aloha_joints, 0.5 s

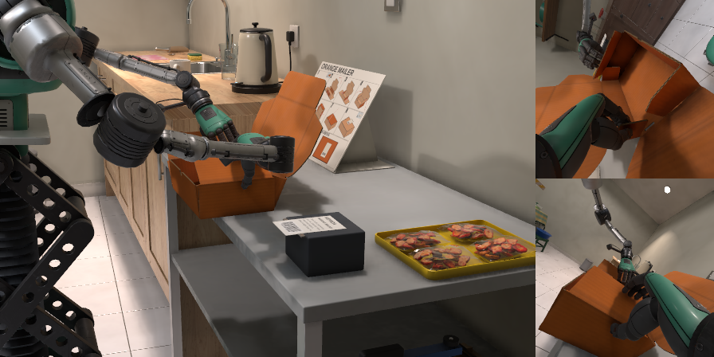R joints 40 40 -50 73 135 -67 -98, 467 -84 871, -2 65 -76, 0 76 65, 61, tips 15 8 125, 21 84 125, 4 85 125, -13 85 121, -27 88 109. L joints 55 58 -73 98 93 -37 -71, 498 163 840, 39 -2 -92, -3 100 -3, 0, tips 15 -39 124, 22 -51 125, 5 -52 124, -13 -54 120, -28 -50 109. Torso joints 299. Base. Camera 35 -1487 1249, 32 91 -26, 94 -33 0
[0.954, 1.010, -1.277, 1.712, 1.625, -0.647, -1.242, 0.00, 0.015, -0.039, 0.124, 0.022, -0.051, 0.125, 0.005, -0.052, 0.124, -0.013, -0.054, 0.120, -0.028, -0.050, 0.109, 0.694, 0.692, -0.878, 1.268, 2.353, -1.165, -1.702, 0.64, 0.015, 0.008, 0.125, 0.021, 0.084, 0.125, 0.004, 0.085, 0.125, -0.013, 0.085, 0.121, -0.027, 0.088, 0.109, 0.299, 0.000, 0.000, 0.000]

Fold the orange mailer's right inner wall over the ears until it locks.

[0.841, 1.100, -1.312, 1.848, 1.406, -0.386, -1.201, 0.00, 0.017, -0.064, 0.112, 0.019, -0.034, 0.116, 0.005, -0.046, 0.121, -0.012, -0.052, 0.120, -0.027, -0.050, 0.109, 0.765, 0.730, -0.964, 1.373, 2.195, -1.067, -1.537, 0.65, 0.015, 0.008, 0.125, 0.021, 0.085, 0.125, 0.004, 0.086, 0.126, -0.013, 0.085, 0.122, -0.027, 0.088, 0.109, 0.298, 0.000, 0.000, 0.000]
